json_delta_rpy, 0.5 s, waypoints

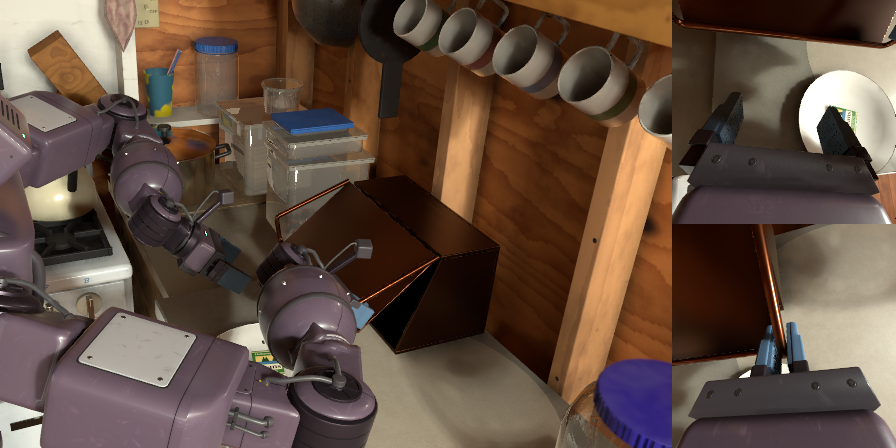R 660 -91 113, 78 -2 -62, -3 -100 0, 11. L 517 119 114, 78 -13 -62, -16 -99 1, 92. Camera 139 -961 778, 42 79 -44, 89 -44 6

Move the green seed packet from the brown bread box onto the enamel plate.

{"right": {"position": {"x": 33.8, "y": -1.0, "z": -54.6}, "rotation": {"roll": -0.7, "pitch": -1.9, "yaw": 0.3}, "grip": 0.10}, "left": {"position": {"x": -1.4, "y": 19.3, "z": 5.4}, "rotation": {"roll": 0.5, "pitch": 0.0, "yaw": 1.1}}}
